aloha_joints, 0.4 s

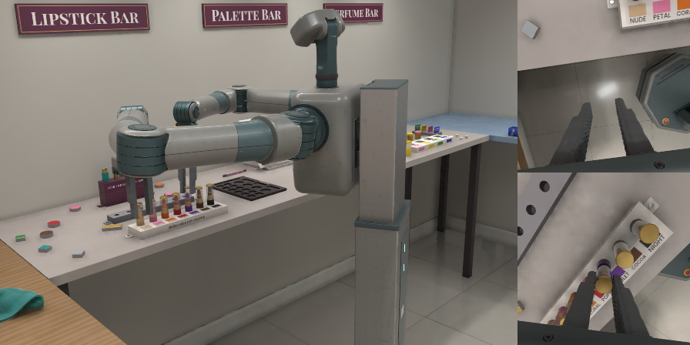R joints 91 17 -90 107 -88 83 -5, 527 33 100, -1 12 -99, -100 -8 0, 24. L joints 101 67 -95 124 -84 92 32, 482 356 136, 0 0 -100, -43 -90 0, 36. Torso joints 683. Base. Camera -384 1532 622, 38 -89 -26, -92 -39 -3
[1.757, 1.161, -1.653, 2.160, -1.462, 1.603, 0.558, 0.28, 1.593, 0.301, -1.567, 1.860, -1.538, 1.454, -0.094, 0.19, 0.683, 0.000, 0.000, 0.000]

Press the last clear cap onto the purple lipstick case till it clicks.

[1.757, 1.161, -1.653, 2.159, -1.462, 1.603, 0.557, 0.28, 1.613, 0.238, -1.605, 1.819, -1.537, 1.512, -0.072, 0.00, 0.683, 0.000, 0.000, 0.000]
